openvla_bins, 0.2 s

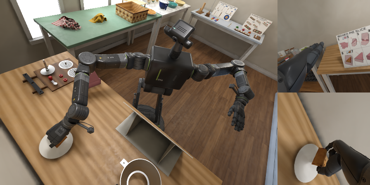R -419 240 707, -54 39 74, -45 61 -65, 35, tips 15 13 124, 15 81 125, 6 45 63, -10 43 56, -22 41 51. L 503 160 810, -63 69 36, 19 -31 93, 29, tips 55 -104 74, 27 -143 97, 5 -153 102, -18 -145 98, -40 -123 85. Base. Camera 1676, 18 -64 -75

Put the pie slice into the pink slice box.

138 113 121 132 116 113 53 128 128 128 128 128 128 128 128 128 128 128 128 128 128 128 128 129 128 128 128 128 78 128 128 128 128 128 128 128 128 128 128 128 128 128 128 128 128 128 128
